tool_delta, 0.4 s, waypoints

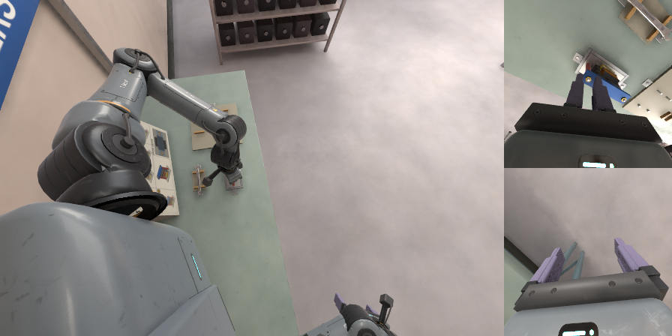R 341 781 -192, 9 97 21, 94 -1 -33, 94. L -79 729 245, 0 100 0, -53 0 85, 20. Base. Head 62 69. Camera 834, 0 93 36, 100 0 0

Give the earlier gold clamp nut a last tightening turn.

R500500500 L501500509501501457500 E499500
